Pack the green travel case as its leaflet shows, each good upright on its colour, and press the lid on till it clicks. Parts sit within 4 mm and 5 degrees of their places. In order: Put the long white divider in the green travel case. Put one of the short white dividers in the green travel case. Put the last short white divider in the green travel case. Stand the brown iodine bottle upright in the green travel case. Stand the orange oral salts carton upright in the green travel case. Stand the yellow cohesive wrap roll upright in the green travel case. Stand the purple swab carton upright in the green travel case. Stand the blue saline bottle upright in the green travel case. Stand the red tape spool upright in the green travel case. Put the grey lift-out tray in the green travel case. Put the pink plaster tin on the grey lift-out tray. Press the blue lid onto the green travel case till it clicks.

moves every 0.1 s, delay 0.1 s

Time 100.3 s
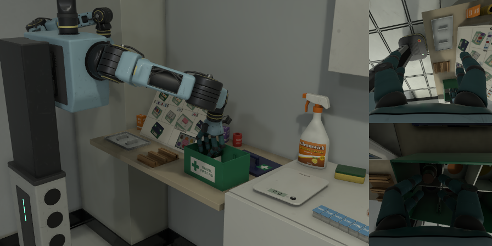C518 R524643617488598513563517424030t519476631i519523631m481523631r481477631e514568538 L416579687500600500587500550105t519560632i519439632m481439632r481561632e343541702

R500462489497514501500 L513530530501542501500t500489499i500510499m500510499r500490499
R501463480495526501500 L514532532502546501500t500489500i500511500m500511500r500489500
R502466472494537502500 L515533532502547501500t500489500i500511500m500511500r500489500
R502467466493544502500 L515533532502548501500t500488500i500512500m500512500r500488500
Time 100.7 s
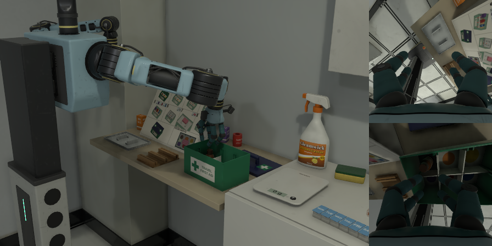C518 R524631613490599511547515413029t519477631i519523631m481523631r481477631e514564534 L421589697499600501600501505078t519546631i519452631m481452631r481548631e345544704

R502468464492546502500 L515533532502548501500t500488500i500511500m500511500r500489500e513505504
R502469464492547502500 L515534533502548501500t500489500i500511500m500511500r500489500
R502469465492547501500 L515533534502547501500t500495500i500510500m500510500r500490500
R502469464493548500500 L515533534502547502500t500496500i500505500m500505500r500495500
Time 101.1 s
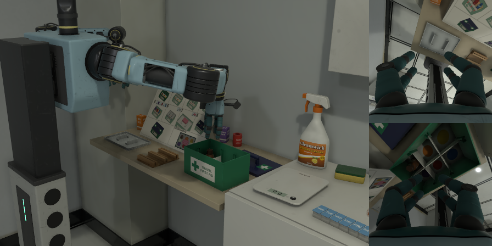C518 R525620601494600508496508400029t519477631i519523631m481523631r481477631e511559524 L426600708497600502587503451052t519533631i519464631m481464631r481536631e350546705

R502469464494548500500 L515534533502547502500t500499500i500501500m500501500r500499500
R503469464494548499500 L515534533502548502500t500492498i500510498m500510498r500490498
R503470465495547499500 L515533533501548502500t500499500i500501500m500502500r500499500
R502473468495542499500 L515533534501548503500t500493499i500511498m500511498r500489498
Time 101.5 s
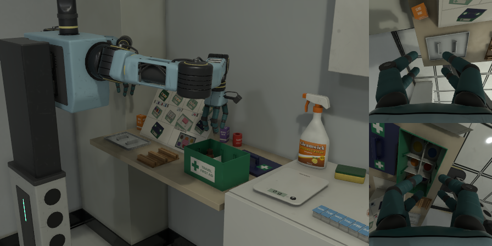C518 R527610590498600504444502417029t519477631i519523631m481523631r481477631e506554515 L431612719496600505549506413041t519528630i519471631m481471631r481529631e357549707

R501477474496535499500 L515533534501547503500t500503501i500498501m500498501r500502501
R500485483497523499500 L515533534501547503500r500502500
R500492491 L515533534501547503500i500495501m500495501
L515534533500548503500r500503500
